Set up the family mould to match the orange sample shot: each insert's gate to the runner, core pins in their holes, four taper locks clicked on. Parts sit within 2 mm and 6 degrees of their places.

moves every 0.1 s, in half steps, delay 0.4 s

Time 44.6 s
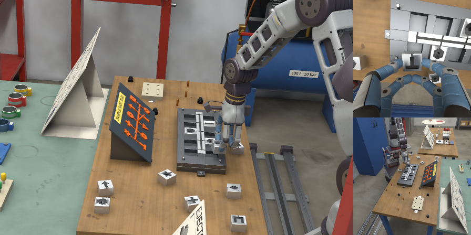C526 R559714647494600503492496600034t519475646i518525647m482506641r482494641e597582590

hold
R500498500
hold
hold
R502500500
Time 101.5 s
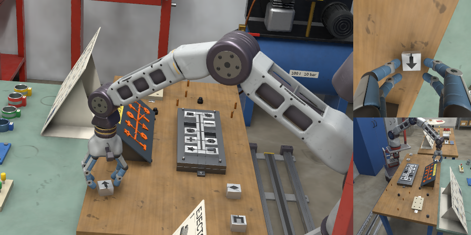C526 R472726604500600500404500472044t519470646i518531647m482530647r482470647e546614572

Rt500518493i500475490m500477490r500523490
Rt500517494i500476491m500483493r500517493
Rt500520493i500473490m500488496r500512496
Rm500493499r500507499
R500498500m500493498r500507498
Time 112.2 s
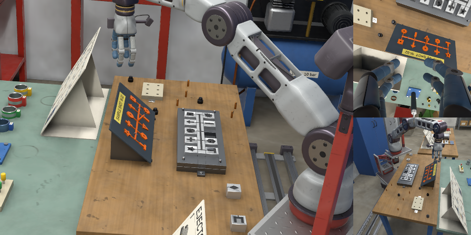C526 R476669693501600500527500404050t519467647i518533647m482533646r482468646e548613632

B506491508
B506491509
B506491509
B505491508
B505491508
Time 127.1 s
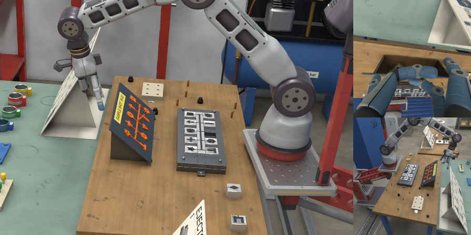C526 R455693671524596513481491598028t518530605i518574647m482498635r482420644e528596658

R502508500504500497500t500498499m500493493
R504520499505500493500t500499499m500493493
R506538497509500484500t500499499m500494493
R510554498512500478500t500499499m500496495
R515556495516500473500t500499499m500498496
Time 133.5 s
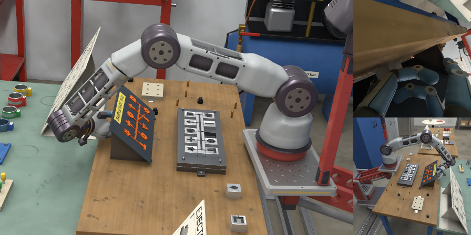C526 R477724685564531570440462571033t518525595i518574647m482478598r482423645e504637645

R473504529496502499500r500498499
R473504531491504497500r500503503
R473506533489508496500r500506504
R477506530489510496500
R482508527489510496500t500499500
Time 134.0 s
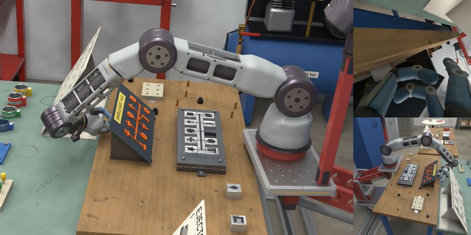C526 R470724691563531571439463570033t518525595i518574647m482478598r482414641e503642649

R489506518491508497500r500504502
R494504511495506497500t500499499
R500502502r500504502
R506502497
hold
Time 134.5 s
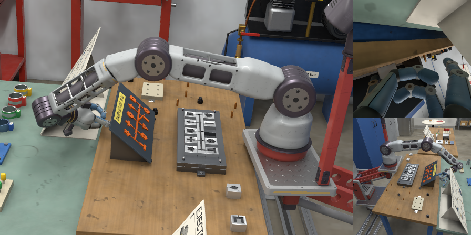C526 R464726699570535562444473578033t518525595i518574647m482478598r482417643e501651656

Rr500503502
Rt500500501r500504502
hold
Rr500504502
R500500500t500501500
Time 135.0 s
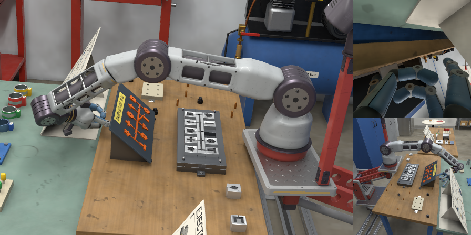C526 R465726699571535560445474580033t518524594i518574647m482478598r482419644e500654657

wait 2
R500498498498500500500
R497496496498500502500
R495492495497502505500
R492488491493504507500
R492484487489504508500
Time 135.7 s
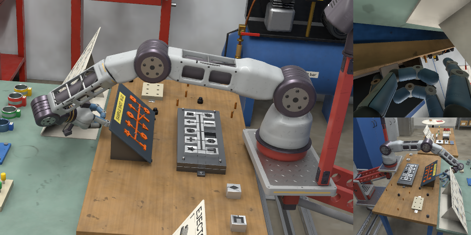C526 R465726699571535560445474580032t518525595i518574647m482478598r482421646e500654657

R489480486490506510500
R489478484488508512500
R489476484484508513500
R486470480480510516500
R486468478479514518500t500500501
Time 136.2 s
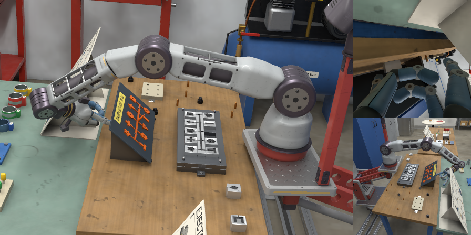C526 R463723696571543556449476583032t518525595i518574647m482478598r482423647e501650657

R488464476479516520500
R492464477477516520500
R494462477475516521500
R496462478475516521500
R498460476477516520500
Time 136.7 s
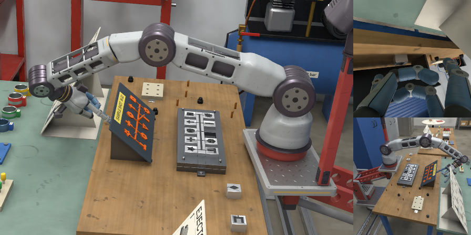C526 R460716690568560541461484590032t518526595i518574647m482478598r482423647e503641659

R502458477477518520500
R506454477477516522500
R510452478479514522500
R509460484485510517500
R505476491490506510500
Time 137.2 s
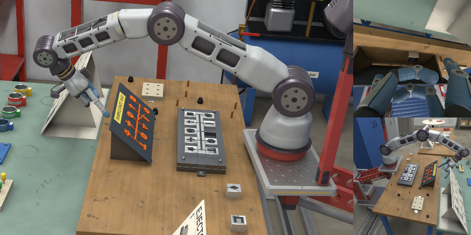C526 R458707683560579516476498597032t518526596i518574647m482478598r482424647e508626663

R501490496
hold
hold
hold
hold
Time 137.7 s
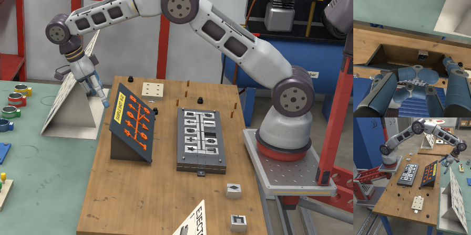C526 R460697678548588500485509598032t518526596i518574647m482478598r482424647e517610666

Rt500482532i500462501m500538544r500540501
Rt500444549i500465501m500551547r500537501
Rt500440542i500478499m500550536r500524498
Rt500452518i500498497m500539512r500503497
Rt500475504i500506498m500527503r500494498
Rt500483500i500508499m500521501r500491499
Rt500486499i500510499m500516500r500489499
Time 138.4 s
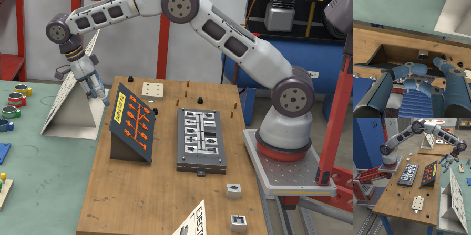C526 R460697678548588499485509598023t518506628i518546649m482502635r482454650e518610666

Rt500487500i500511500m500513500r500489500
Rt500489500i500512500m500512500r500489500
R502498500500500502500t500508500i500495500m500495500r500506500
R502492500501500504500t500515500i500488500m500488500r500512500
R500484502502500510500t500516500i500489500m500489500
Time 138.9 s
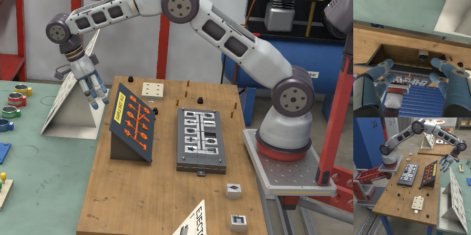C526 R460697678548588499485509598083t518450647i518550647m482550647r482450647e518610666

R503474504501500520500t500507500i500492500m500491500r500509500
R505470507503498528500t500501500m500495500r500505500
R505478507503498530500t500500499i500495500m500495500r500505500
R503490506503498526500t500503500i500495500m500495500r500504500
R501496504501500518500t500501500i500498500m500498500
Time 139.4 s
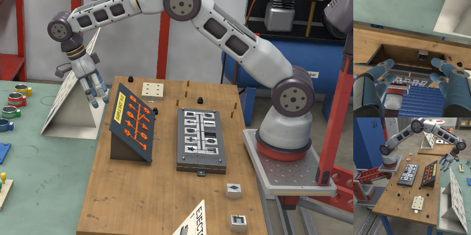C526 R460696679545589500485508599074t518457647i518547647m482548647r482453647e519607666

R500500502500500510500t500507500i500489499m500489499r500511499
Rt500501500i500498500m500498500r500501500
Rr500499500
hold
hold
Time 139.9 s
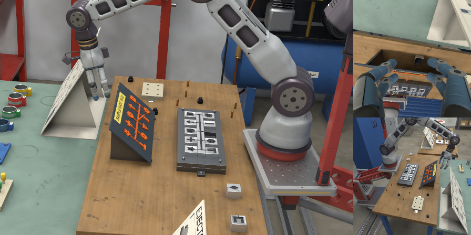C526 R460692680524597502482502598064t518460647i518541647m482540647r482460647e531593665

R498510502502500498500
R497524505505500491500
R497548507507502483500
R500564510510502474500
R507570515511502468500
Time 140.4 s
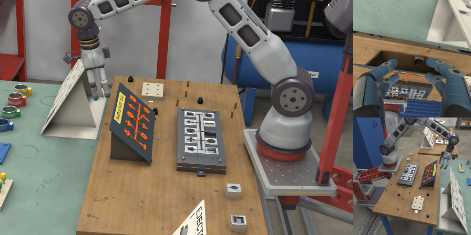C526 R460692680522597502482502598060t518462647i518538647m482538647r482462646e532592665

R513566518510500466500
R523560518508500466500
R532556519508502466500
R538550522507502468500
R538542520505500471500
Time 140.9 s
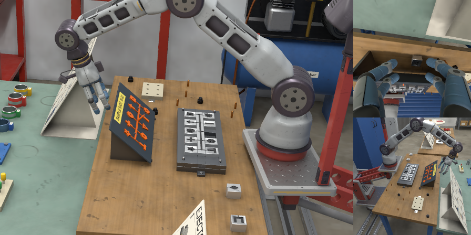C526 R461706683542590509484498599060t518461647i518538647m482538647r482462646e521605665

R531526513502500479500
R519516507500500488500
hold
hold
R500500500
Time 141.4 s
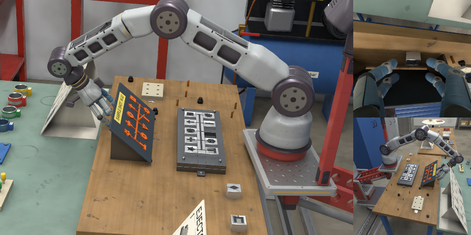C526 R471718689566574513483497599060t518461647i518538647m482538647r482462646e510623667

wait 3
R504504501501500496500t500504500i500496500m500496500r500503500
R511508504501500494500t500505500i500495500m500495500r500505500
R519514507498500490500t500505500i500495500m500495500
R526516510498500488500i500496499m500496499r500504499
R525516506500502486500t500509498i500487497m500487497r500513497
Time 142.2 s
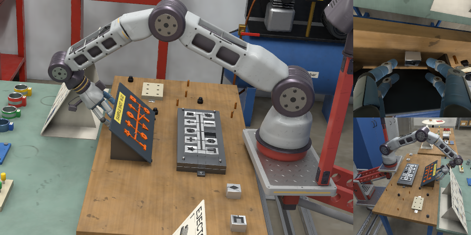C526 R473720689568572513483498599060t518461647i518538647m482538647r482462646e509625668

R521508502502502487500t500502500i500497500m500497500r500502500
R512504500501502492500t500499500i500503501m500503501r500498501
R508502501t500496501
hold
Ri500501500
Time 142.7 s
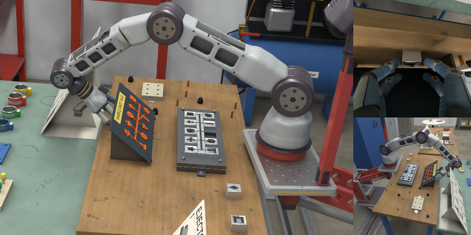C526 R478723691575565513484500599045t518469646i518530646m482530646r482470645e508629670

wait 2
Rt500504500i500497500m500496500r500503500
Rt500507500i500493500m500493500r500507500
Rt500510500i500490500m500490500r500510500
Rt500504500i500489500m500489500r500511500
Rt500504498i500495498m500495498r500504498
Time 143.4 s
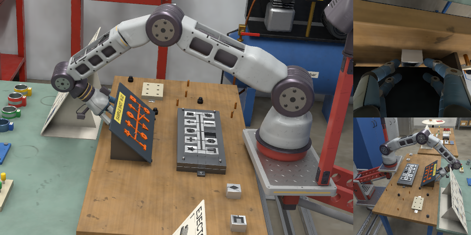C526 R480723691577562512485500599048t518468647i518532647m482532647r482468646e508630670

Rt500511496i500485495m500488495r500511496
Rt500519493i500476490m500481491r500518492
Rr500517493
Rt500521493i500473490m500487495r500513495
Rt500521493m500494499r500507498
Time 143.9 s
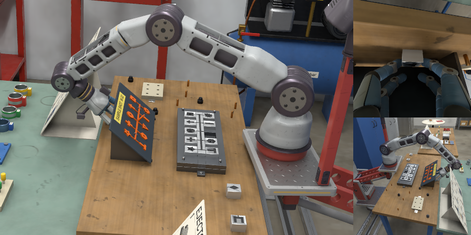C526 R480723691577562512485500599037t518473647i518526647m482520645r482480645e508630670

hold
Rm500494498
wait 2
R496498499500500502500
R491496497503500504500
R487494498503500508500
R485492496504498511500
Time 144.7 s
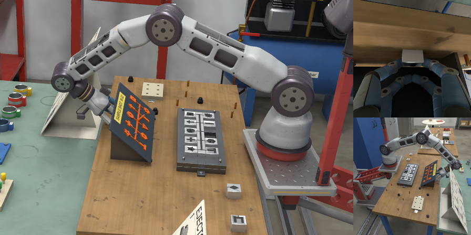C526 R480723691577562512485500599034t518475646i518525646m482506641r482494641e508630670

R481488495504498513500
R477486494505498515500
R475482496505498519500
R473476495506498523500
R468474493506498525500
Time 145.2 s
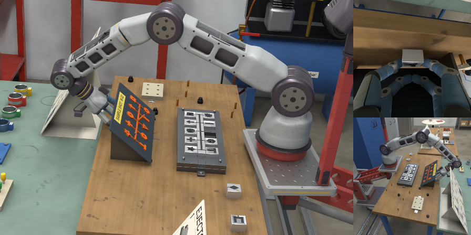C526 R477722690573567514484497599034t518475646i518525646m482506641r482494641e508628669

R468468493505496530500
R468462493506496533500
R472456493504496536500
R476454492504496536500
R483446495502496536500
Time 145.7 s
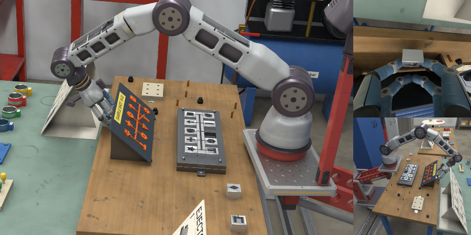C526 R469718689558579519484488598034t518475646i518525646m482506641r482494641e512620666

R487442496500496536500
R495438497500496536500
R501436496500496535500
R504444497499496529500
R504460499498496521500
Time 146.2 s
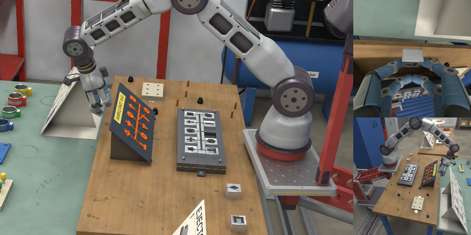C526 R462706687529593524485480597034t518475646i518525646m482506641r482494641e523602663

R502478500498498511500
hold
hold
hold
R503494495
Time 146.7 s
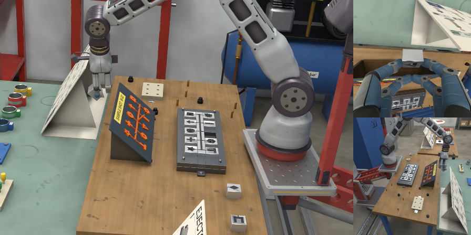C526 R461693687504597523487477597034t518475646i518525646m482506641r482494641e539585661

R510488486499498496500
R523482468500492490500
R535480447499488482500i500472489
R552484424497484474500
R563492408498480468500
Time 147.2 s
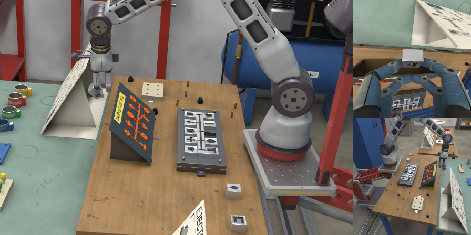C526 R462692686505597523487478597034t518475646i518525646m482506641r482494641e541584661

R571500396502478465500
R572508392504478463500
R572530390503478461500
R570550390506478462500
R570570390508478464500
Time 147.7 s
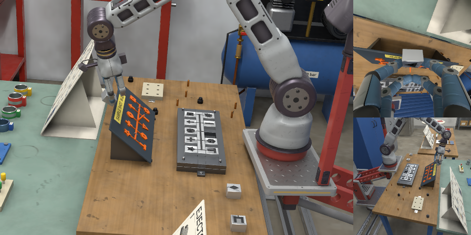C526 R475689668522594524469483594034t518475646i518525646m482506641r482494641e543582654

R572580390510478464500
R570586390512478463500
R567584395513480467500
R558576411510484474500
R545564429509488480500
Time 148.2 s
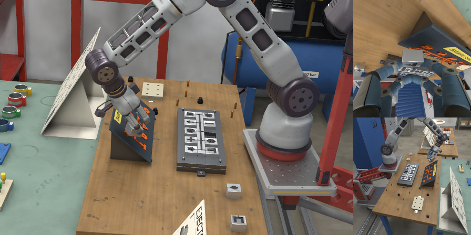C526 R495700639545581537446492584034t518475646i518525646m482506641r482494641e538587637

R527542457506492487500
R513522480501496494500
R505506495
hold
hold
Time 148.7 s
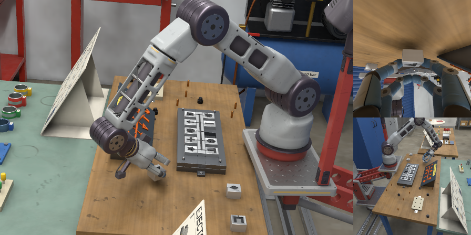C526 R511720616556563553432498573034t518475646i518525646m482506641r482494641e529606613

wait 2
R500502498
R500504498
R498504500
R498502500
R500502500
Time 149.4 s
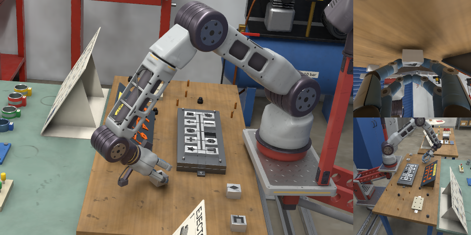C526 R512722615557562554431500573034t518475646i518525646m482506641r482494641e528609610

R500502500
R500502500
R500502500
hold
R500502500
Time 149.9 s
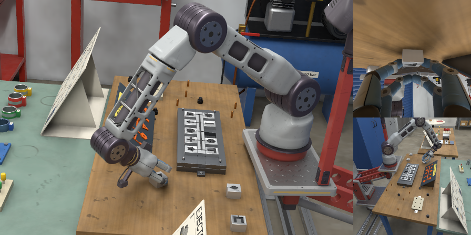C526 R512723615557562554431500573034t518475646i518525646m482506641r482494641e528610610

hold
R500504500
hold
R500498500
hold
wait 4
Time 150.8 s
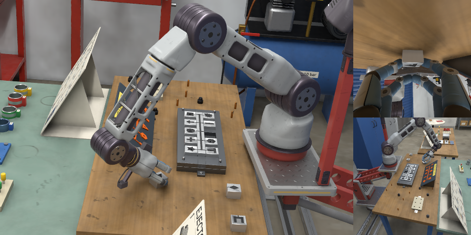C526 R511723615557562554432500573034t518475646i518525646m482506641r482494641e528610610

Rt500516496i500477492m500495498r500505498
Rt500506499i500491498m500498499r500502499
Rt500500499i500500501m500501500r500499500
Rt500500499i500501500
R502496500t500500499m500501500
R500488500500502500500t500499500i500500499m500501500r500499500
R500476500496514503500t500498500i500502499m500502500r500498500
R502468502493528509500t500493500i500506500m500510502r500490502
R505470503489548518500t500491500i500510500m500521504r500480504
R505480503486570527500t500489500i500511500m500525504r500476504
R506488501486586535500t500489500i500511500m500523503r500478503
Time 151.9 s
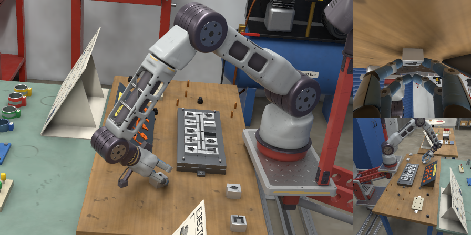C526 R512722615557562553432500573039t518473646i518528647m482507641r482492641e528609610

R508496499491594540500t500491500i500509500m500517502r500483501
R507500495499598543500t500496500i500505500r500490501
R507502493505598542500i500501500
R505502491513596540500t500502500i500499500m500502500r500498500
R502504489518592535500r500499500
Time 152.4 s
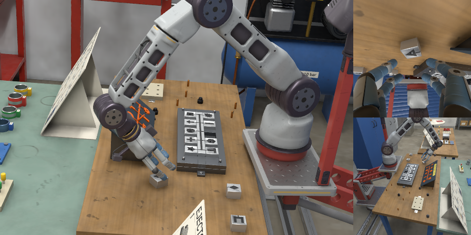C526 R513717614561578516477499597064t518460646i518540646m482532645r482468646e533596626

R500502490519576527500m500501500
R499502492518560519500
R499502494512538512500
R499502496507518507500
R500500498502506502500
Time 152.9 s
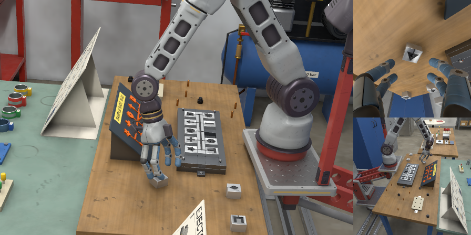C526 R513718611524596483561499579070t518457646i518543646m482542647r482458647e550579637

R500500500500502500500
hold
R500500500
hold
hold
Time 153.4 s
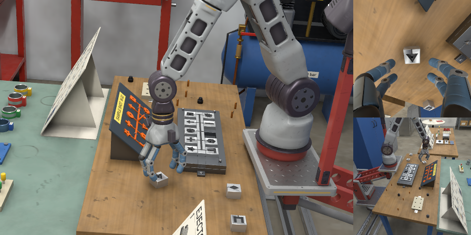C526 R513718610509599487583500556070t518457646i518543646m482542647r482458647e555576635

R500512500500498500500t500504500i500496500m500496500r500504500
R502524502500496500500t500507500i500493500m500493500r500507500
R502530502500494500500t500510500i500490500m500490500r500510500
R502526502t500511500i500489500m500489500r500511500
R500522500t500511500i500488500m500489500r500511500
R500514500t500511500i500488500m500488500r500512500
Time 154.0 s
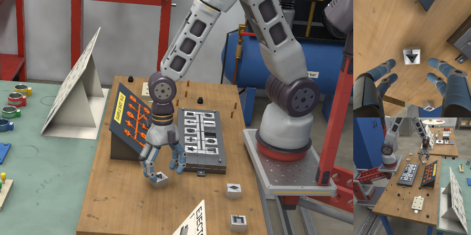C526 R513720610509599487582500557066t518459646i518541646m482541647r482459647e555577635

Rt500510500i500488500m500489500r500511500
Rt500502499i500496499m500496499r500504499
Rt500509496i500487495m500490495r500511495
Rt500516493i500477490m500482491r500518491
Rt500518493i500476490m500482492r500518492
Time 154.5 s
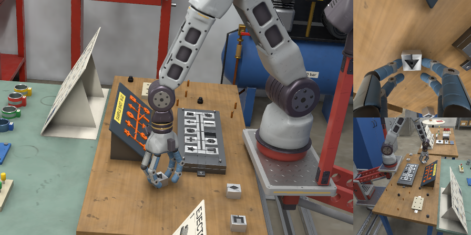C526 R513725610509599487581500558036t518474647i518526647m482524647r482476647e550580633

Rt500521493i500474490m500486495r500514495
Rm500493499r500507499
hold
R498498502
R497492507
